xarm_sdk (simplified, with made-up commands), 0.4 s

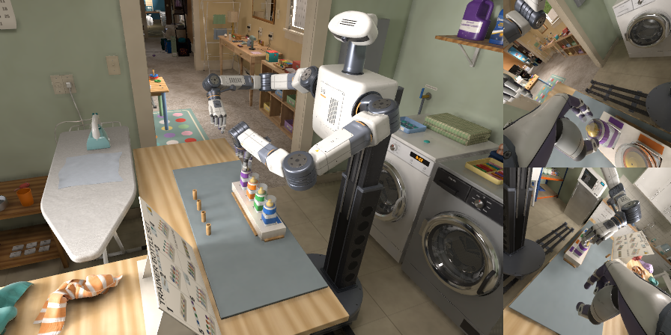R 451 -387 226, 0 1 -100, 0 100 1, 16, tips 15 25 124, 15 69 126, 6 43 74, -10 40 66, -22 39 59. L 412 -128 159, 2 -1 -100, 50 87 0, 38, tips 15 -19 124, 24 -71 125, 6 -72 125, -10 -43 55, -22 -42 50. Base. Camera 849 1027 866, -32 -80 -50, -94 35 4
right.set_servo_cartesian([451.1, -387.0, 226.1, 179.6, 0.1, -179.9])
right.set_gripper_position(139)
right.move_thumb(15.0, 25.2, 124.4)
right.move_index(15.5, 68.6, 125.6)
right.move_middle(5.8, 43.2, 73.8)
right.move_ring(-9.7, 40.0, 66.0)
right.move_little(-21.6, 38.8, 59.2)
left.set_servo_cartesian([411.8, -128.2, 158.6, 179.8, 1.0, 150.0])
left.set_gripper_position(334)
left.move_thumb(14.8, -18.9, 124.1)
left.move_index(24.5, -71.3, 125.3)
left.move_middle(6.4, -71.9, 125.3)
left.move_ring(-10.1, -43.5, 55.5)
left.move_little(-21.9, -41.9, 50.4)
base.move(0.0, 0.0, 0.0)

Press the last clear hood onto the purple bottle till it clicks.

right.set_servo_cartesian([450.2, -386.5, 226.8, 179.7, 0.2, -179.9])
right.set_gripper_position(138)
right.move_thumb(15.1, 25.1, 124.4)
right.move_index(15.3, 68.3, 125.6)
right.move_middle(5.7, 43.3, 73.5)
right.move_ring(-9.8, 40.0, 66.2)
right.move_little(-21.3, 39.1, 58.4)
left.set_servo_cartesian([411.2, -127.4, 164.6, 179.7, 1.1, 150.0])
left.set_gripper_position(205)
left.move_thumb(18.0, -47.6, 116.2)
left.move_index(22.4, -57.4, 121.3)
left.move_middle(5.8, -57.9, 120.3)
left.move_ring(-10.2, -43.7, 55.3)
left.move_little(-21.2, -41.1, 51.0)
base.move(0.0, 0.1, 0.0)
